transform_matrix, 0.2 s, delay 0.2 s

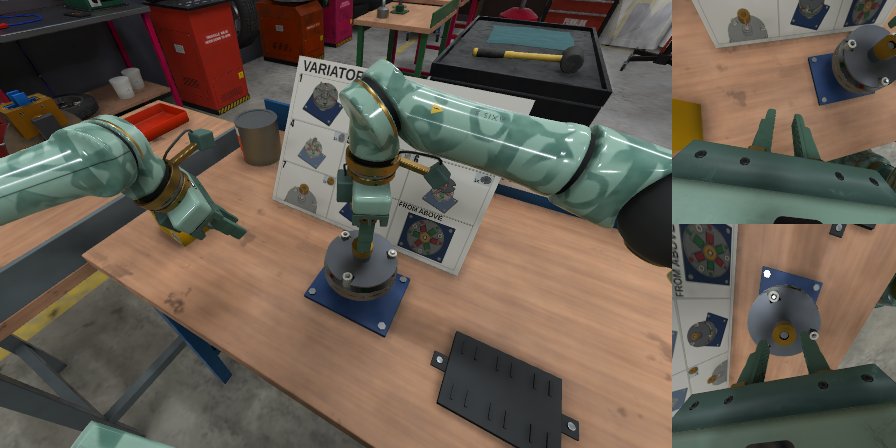R 445 49 169, 0 2 -100, -98 -20 -1, 43. L 420 271 157, 39 -32 -86, -64 -77 -1, 24. Base. Camera 121 19 520, 68 16 -72, 23 -97 0
right matrix: 0.196 -0.980 0.004 0.445 -0.980 -0.196 0.017 0.049 -0.016 -0.008 -1.000 0.169; gripper: 0.043
left matrix: 0.658 -0.643 0.392 0.420 -0.558 -0.766 -0.320 0.271 0.506 -0.008 -0.862 0.157; gripper: 0.024
base: 0.000 0.000 0.000

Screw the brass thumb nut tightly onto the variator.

right matrix: 0.204 -0.967 0.150 0.421 -0.975 -0.186 0.125 0.031 -0.093 -0.171 -0.981 0.255
left matrix: 0.658 -0.643 0.393 0.420 -0.558 -0.766 -0.320 0.270 0.506 -0.009 -0.862 0.158; gripper: 0.025
